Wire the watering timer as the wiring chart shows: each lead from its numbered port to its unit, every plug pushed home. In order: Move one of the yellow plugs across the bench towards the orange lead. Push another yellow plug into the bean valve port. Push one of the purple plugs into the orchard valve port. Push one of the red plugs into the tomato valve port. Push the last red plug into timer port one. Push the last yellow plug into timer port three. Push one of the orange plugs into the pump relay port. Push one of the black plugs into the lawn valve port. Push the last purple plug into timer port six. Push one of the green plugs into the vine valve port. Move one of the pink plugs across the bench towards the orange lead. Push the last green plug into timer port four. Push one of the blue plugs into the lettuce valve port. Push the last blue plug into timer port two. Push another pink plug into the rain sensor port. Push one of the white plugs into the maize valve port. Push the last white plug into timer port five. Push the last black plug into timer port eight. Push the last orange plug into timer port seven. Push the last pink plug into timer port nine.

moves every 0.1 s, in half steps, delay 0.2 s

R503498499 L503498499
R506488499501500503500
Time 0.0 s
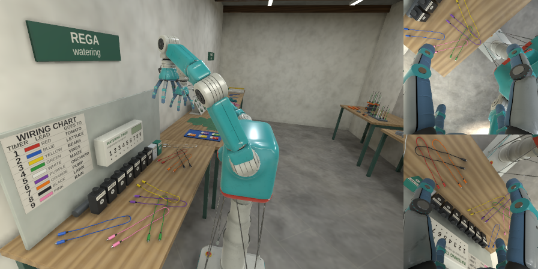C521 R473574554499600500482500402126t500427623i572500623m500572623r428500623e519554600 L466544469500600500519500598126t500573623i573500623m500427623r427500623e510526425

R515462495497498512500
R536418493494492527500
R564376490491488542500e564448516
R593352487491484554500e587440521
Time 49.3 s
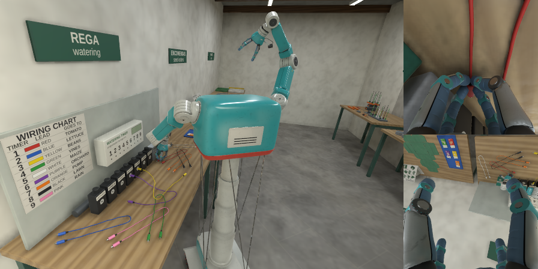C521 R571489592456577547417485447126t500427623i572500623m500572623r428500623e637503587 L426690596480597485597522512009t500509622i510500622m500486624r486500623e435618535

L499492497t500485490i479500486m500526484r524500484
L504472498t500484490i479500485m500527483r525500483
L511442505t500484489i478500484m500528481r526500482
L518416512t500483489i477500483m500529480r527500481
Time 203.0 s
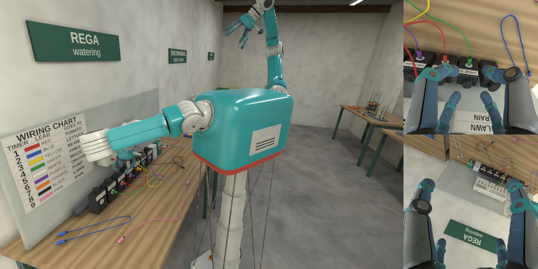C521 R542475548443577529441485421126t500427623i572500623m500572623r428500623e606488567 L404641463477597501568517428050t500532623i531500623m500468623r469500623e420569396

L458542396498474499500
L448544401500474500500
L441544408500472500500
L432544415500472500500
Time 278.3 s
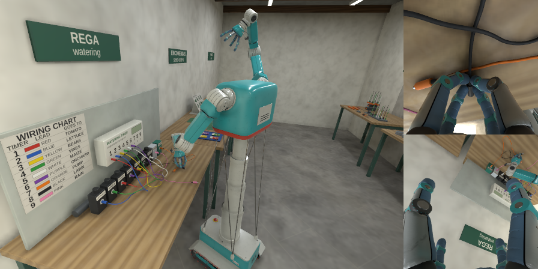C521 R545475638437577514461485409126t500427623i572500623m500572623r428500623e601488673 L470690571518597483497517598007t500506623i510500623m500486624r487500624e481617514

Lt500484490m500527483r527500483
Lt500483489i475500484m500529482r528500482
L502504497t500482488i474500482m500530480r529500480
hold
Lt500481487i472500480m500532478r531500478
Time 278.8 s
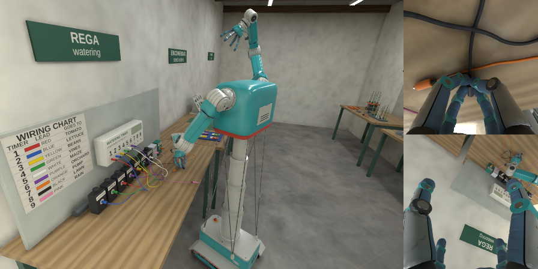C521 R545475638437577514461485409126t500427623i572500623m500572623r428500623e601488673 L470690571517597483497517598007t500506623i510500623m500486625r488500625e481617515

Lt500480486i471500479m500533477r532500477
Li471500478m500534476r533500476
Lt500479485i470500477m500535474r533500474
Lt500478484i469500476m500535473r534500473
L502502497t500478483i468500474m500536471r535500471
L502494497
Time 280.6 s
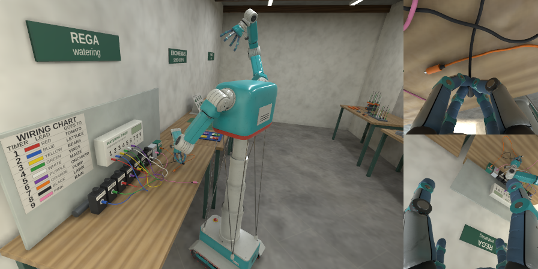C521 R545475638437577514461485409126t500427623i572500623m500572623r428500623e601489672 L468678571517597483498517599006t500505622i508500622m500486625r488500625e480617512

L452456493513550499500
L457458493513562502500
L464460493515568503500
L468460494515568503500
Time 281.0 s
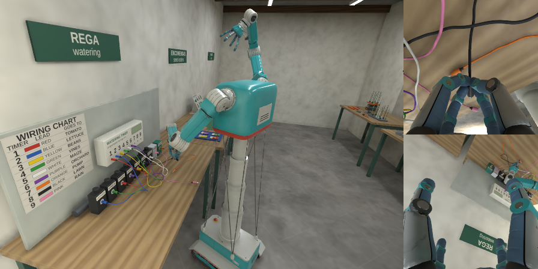C521 R544475638437577514461485409126t500427623i572500623m500572623r428500623e601489672 L457668569511599487538508592006t500505622i508500622m500486625r488500625e472612508

L471460493512568503500e462464478
L471460493509570504500
L471460493508570505500
L473460494508570505500
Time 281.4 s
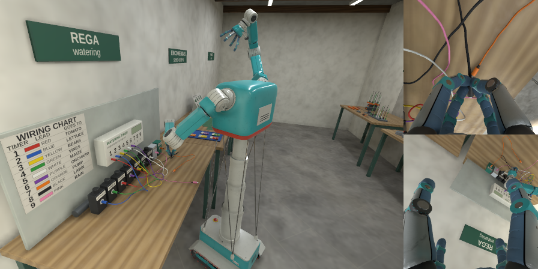C521 R544475638437577514461485409126t500427623i572500623m500572623r428500623e601489672 L450661568503600491579503561006t500505622i508500622m500486625r488500625e465604503

L473460494506570506500
L474460492504570508500
L474460492503570509500
L474462492502568508500
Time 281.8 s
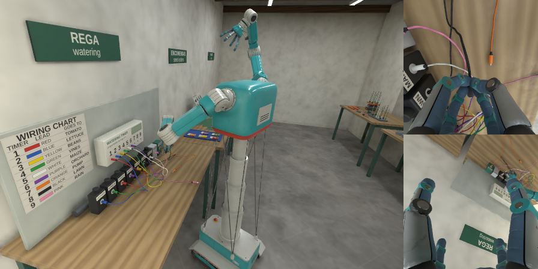C521 R544475638437577514461485409126t500427623i572500623m500572623r428500623e601489672 L444653567494600496599506514006t500505622i508500622m500486625r488500625e459597499

L470460495501568510500
L471460493498570511500e478454483
L469460492497570512500e479452484
L467460492497570512500
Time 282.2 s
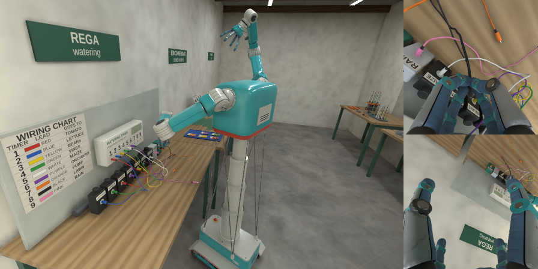C521 R544475638437577514461485409126t500427623i572500623m500572623r428500623e601489672 L438645566486599500592513463006t500505622i508500622m500486625r488500625e455588495

L461462494494568513500
L453466495494566513500
L436478496495554511500
L419490499495540508500
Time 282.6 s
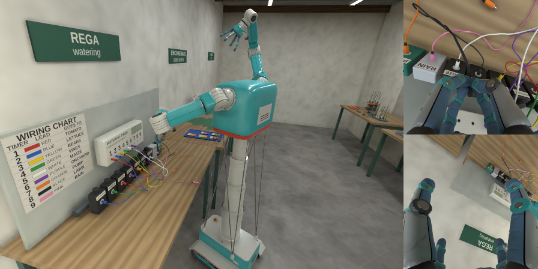C521 R545475638437577514461485409126t500427623i572500623m500572623r428500623e601488673 L430639565479598504566517427006t500505622i508500622m500486625r488500625e451579492

L417506506497522505500
L427518509
L443520510
L460514507
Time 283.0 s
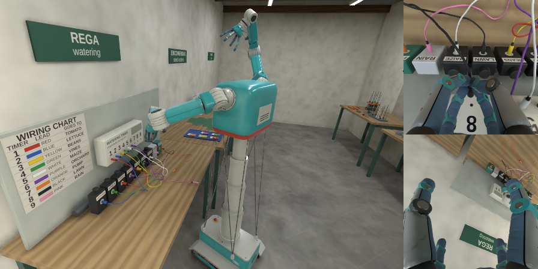C521 R544475638437577514461485409126t500427623i572500623m500572623r428500623e601488673 L411641566477597506550517415005t500505622i508500622m500486625r488500625e450577496

L479506503
hold
hold
hold
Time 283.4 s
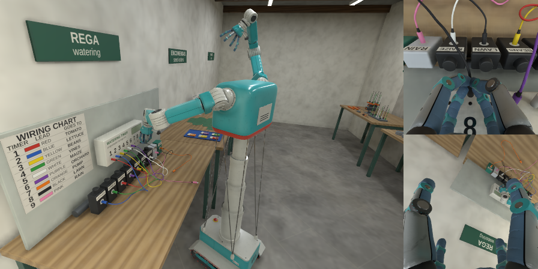C521 R544475638437577514461485409126t500427623i572500623m500572623r428500623e601488673 L407642567477597506550517415005t500505622i508500622m500486625r488500625e449578500

L496490502499498497500
L489484505499498494500
L488484507499500494500
L489492502
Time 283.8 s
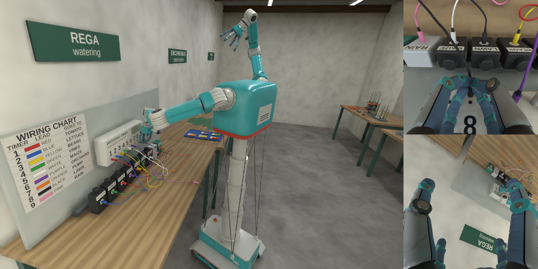C521 R544475638437577514461485409126t500427623i572500623m500572623r428500623e601488673 L406641567479598505551516416005t500505622i508500622m500486625r488500625e449578501

L487496501
L487496501
L486496503
L483496503
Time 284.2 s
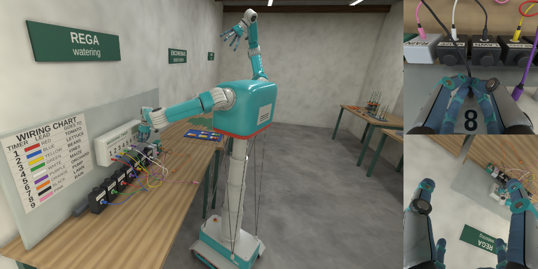C521 R545475638437577514461485409126t500427623i572500623m500572623r428500623e601488673 L403641568480598505551515416005t500505622i508500622m500486624r487500625e449577504

L482496505
L481496504
L483496503
hold
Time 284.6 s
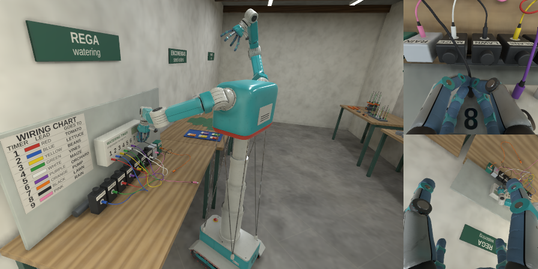C521 R545475638437577514461485409126t500427623i572500623m500572623r428500623e601488673 L402641568481598505552514415005t500505622i508500622m500486624r487500625e449577505

L494496501
L500496500
L503496499
L506496499
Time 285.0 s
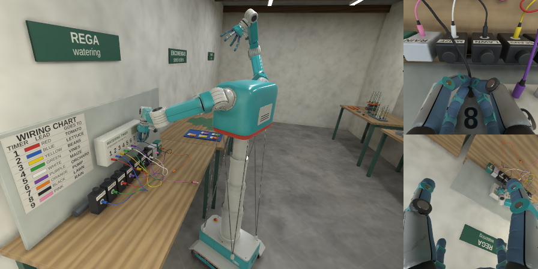C521 R545475638437577514461485409126t500427623i572500623m500572623r428500623e601488673 L402641568480598505551515415005t500505622i508500622m500486624r487500625e449577505

hold
hold
Lt500479484
Lt500489491i480500485m500526482r525500481
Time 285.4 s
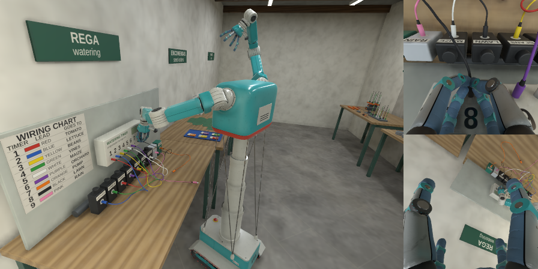C521 R544475638437577514461485409126t500427623i572500623m500572623r428500623e601488673 L402641568480598505551515416005t500505622i508500622m500486624r487500625e449577504

Lt500510499i503500497m500503494r502500494
L503496499t500526502i521500501m500485499r484500498
Lt500524502i525500501m500482499r481500499
Lt500520502m500481501r481500501
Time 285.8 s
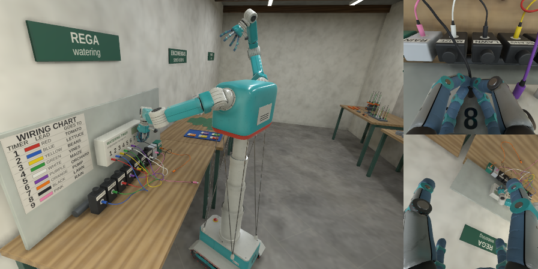C521 R544475638437577514461485409126t500427623i572500623m500572623r428500623e601488673 L402641568480598505551515416015t500513622i511500621m500485622r485500622e449577504

Lt500507500i510500501m500491501r490500501
Lm500494500r497500500
hold
L500494500m500496500
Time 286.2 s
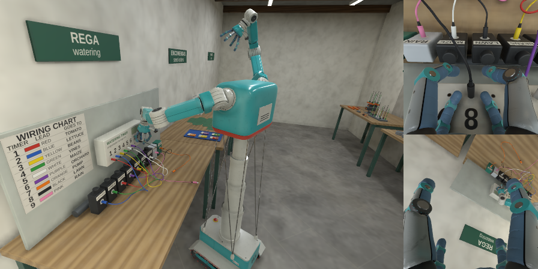C521 R545475638437577514461485409126t500427623i572500623m500572623r428500623e601488673 L402641568480598505551515415048t500531623i532500623m500470623r468500623e449577504

L503492499
L516480494
L535464490
L558448485m500501500
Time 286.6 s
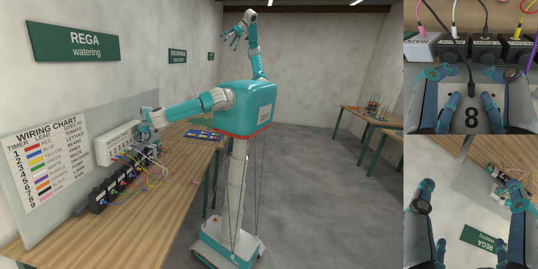C521 R544475639437577514461485409126t500427623i572500623m500572623r428500623e601488673 L404639568480598505551515415051t500531623i532500623m500467623r468500623e449577503

L576444483500496500500m500502500e498474456
L589466482499476497500
L595494483499456494500
L585518487499442494500
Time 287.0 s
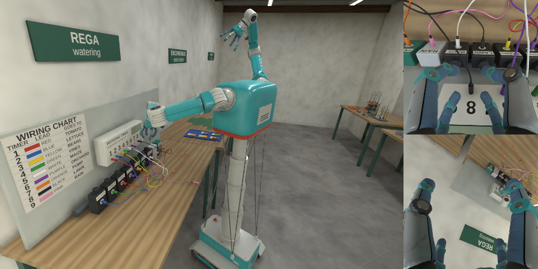C521 R545475638437577514461485409126t500427623i572500623m500572623r428500623e601488673 L422630564480598503561515422050t500531623i532500623m500468623r468500623e449573494

L574534489499434494500
L567544489498430496500
L563546491497430498500
L560550492497430501500
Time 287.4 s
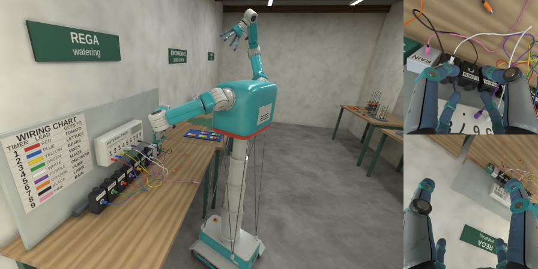C521 R544475638437577514461485409126t500427623i572500623m500572623r428500623e601488673 L435637562483598494588513454050t500531623i532500623m500469623r468500623e451581494

L558552492496430502500
L557558494495432504500
L557566494496438507500
L559580493497454505500e536554511
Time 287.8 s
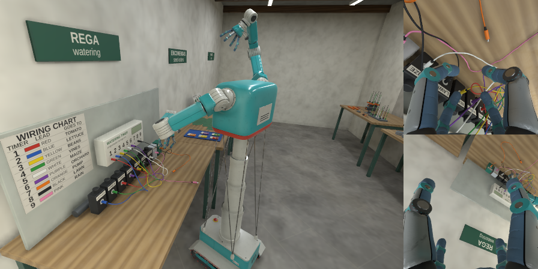C521 R544475638437577514461485409126t500427623i572500623m500572623r428500623e601488673 L450651560487598483599515508050t500531623i532500623m500469623r468500623e457593498

L558590492498474503500e536550507
L543590492499488502500e534542506
L527582496
L513564499
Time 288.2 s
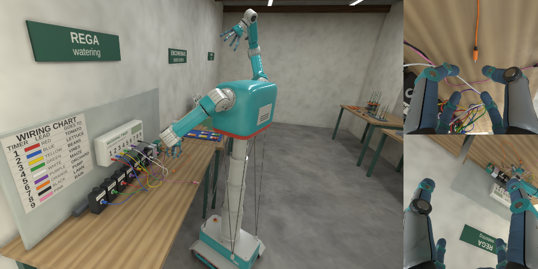C521 R545475638437577514461485409126t500427623i572500623m500572623r428500623e601489672 L460670559488597479595517526050t500531623i532500623m500469623r468500623e465604500

L506546499
L501522498
L502506501
hold
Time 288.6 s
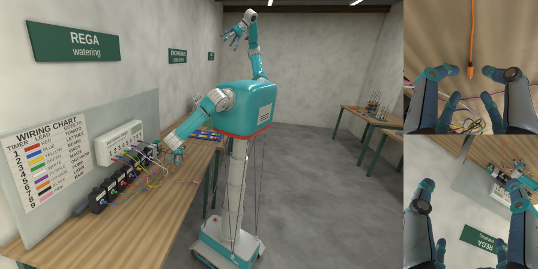C521 R544475638437577514461485409126t500427623i572500623m500572623r428500623e601488673 L461679559488597479595517526050t500531623i532500623m500469623r468500623e468607501

hold
hold
hold
L499506497500502500500t500495500i495500500m500505500r504500500
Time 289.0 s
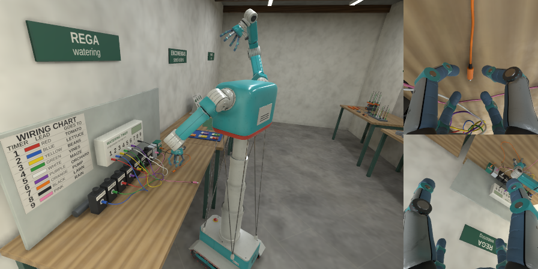C521 R544475638437577514461485409126t500427623i572500623m500572623r428500623e601488673 L461679559488597479595517526050t500531623i532500623m500469623r468500623e468608502

L498524496500504500500
L498536496500506500500t500495500i495500500r504500500
L498536496t500495500i495500500m500505500r504500500
L499528497t500495500i495500500m500505500r504500500
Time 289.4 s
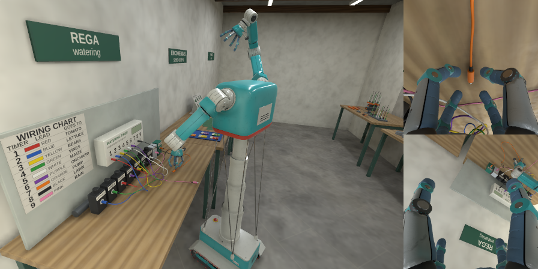C521 R544475638437577514461485409126t500427623i572500623m500572623r428500623e601488673 L460685559488597479596517523040t500526623i527500623m500473623r472500623e470609502

L501518498t500495500i495500500m500505500r504500500
L500508500t500495500i494500500m500505500r504500500
L502504501t500495500i494500500m500505500r504500500
Lt500495500i494500500m500505500r504500500
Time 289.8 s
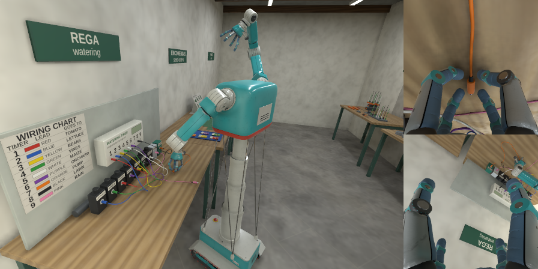C521 R545475638437577514461485409126t500427623i572500623m500572623r428500623e601488673 L460689558488597479596517522029t500521623i522500623m500478623r476500623e471610503

L501504498t500495500i495500500m500505500r504500500
L499504497t500495500i495500500m500505500r505500500
L499504497t500496500i495500500m500505500r505500500
L499506494t500496500i496500500m500505500r505500500
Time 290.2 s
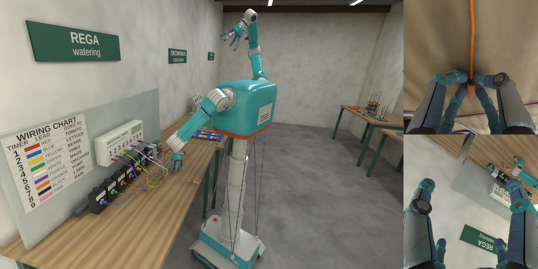C521 R545475638437577514461485409126t500427623i572500623m500572623r428500623e601488673 L460690559488597480596517522017t500514623i515500623m500484623r481500623e471610504

Lt500496500i496500500m500506499r505500500
L499504494t500501500i499500500m500503499r502500499
Lt500491495i486500492m500516491r515500492
Lt500482488i474500482m500528481r527500482
Lt500477484i468500474m500534473r533500475
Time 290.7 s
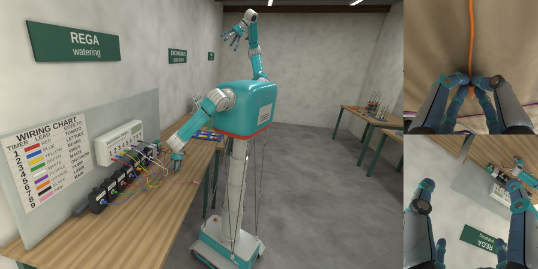C521 R545475638437577514461485409126t500427623i572500623m500572623r428500623e601489673 L460690559488597480596517522011t500511622i511500623m500487623r485500623e472611504

Li470500476m500533474
Lt500479485
hold
hold
L498480496
